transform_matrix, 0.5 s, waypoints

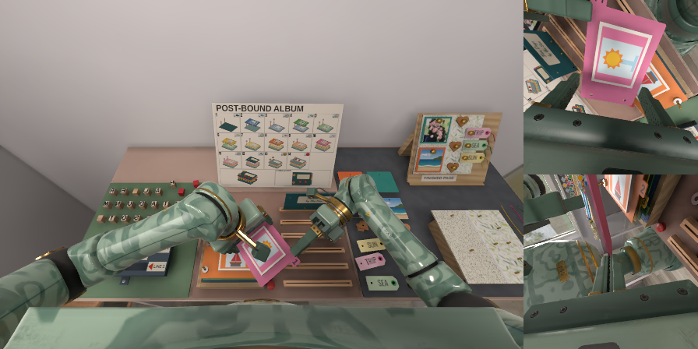R 260 -82 948, -58 74 -34, 17 -29 -94, 1. L 292 24 969, 17 -29 -94, -55 77 -33, 94. Base. Head 0 54. Camera 107 0 1472, 58 0 -81, 0 -100 0
right matrix: 0.793 0.173 -0.584 0.260 0.608 -0.295 0.737 -0.082 -0.044 -0.940 -0.339 0.948; gripper: 0.001
left matrix: -0.821 -0.545 0.168 0.292 -0.570 0.770 -0.286 0.024 0.027 -0.330 -0.943 0.969; gripper: 0.094
base: 0.000 0.000 0.000
head: 0.000 0.948

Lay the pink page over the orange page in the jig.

right matrix: 0.794 0.173 -0.583 0.260 0.607 -0.294 0.738 -0.082 -0.043 -0.940 -0.338 0.948; gripper: 0.000
left matrix: -0.821 -0.546 0.167 0.292 -0.570 0.770 -0.286 0.018 0.027 -0.330 -0.944 0.939
head: 0.002 0.947
